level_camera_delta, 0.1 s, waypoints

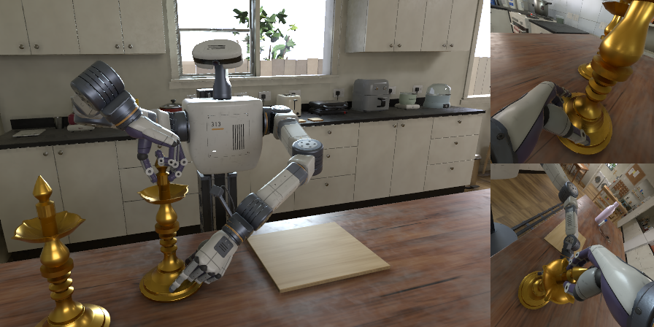R -182 235 705, 0 100 0, 92 0 38, 20, tips 15 29 124, 23 64 124, 6 63 123, -10 40 64, -21 39 58. L -153 476 700, -72 68 13, 18 0 98, 64, tips 18 6 125, 16 -100 126, 6 -45 64, -10 -43 57, -22 -41 52. Base. Camera 505, 0 29 96, 100 2 0

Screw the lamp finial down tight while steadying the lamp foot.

R501500499500533501484t505537482i498482493m499485493r500500496l501500497 L498506501500501499485t497488502i499510503m500500500r500500501l501501502 B500499500
